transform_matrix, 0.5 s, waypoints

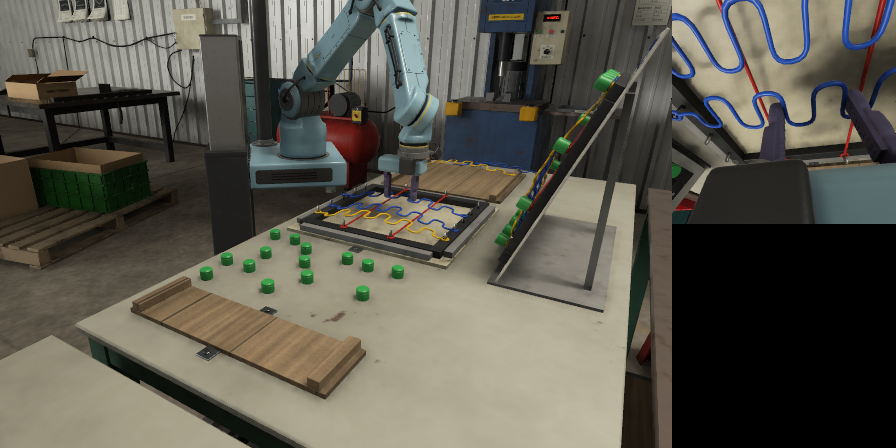R 270 -471 57, 0 0 -100, -77 63 0, 53. Base. Camera -49 -1451 375, 14 92 -36, 99 -15 0
matrix: -0.635 -0.773 0.002 0.270 -0.773 0.635 -0.005 -0.471 0.003 -0.004 -1.000 0.057; gripper: 0.053
base: 0.000 0.000 0.000

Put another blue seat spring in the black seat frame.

matrix: -0.632 -0.775 0.002 0.270 -0.775 0.632 -0.003 -0.471 0.001 -0.003 -1.000 0.045; gripper: 0.043
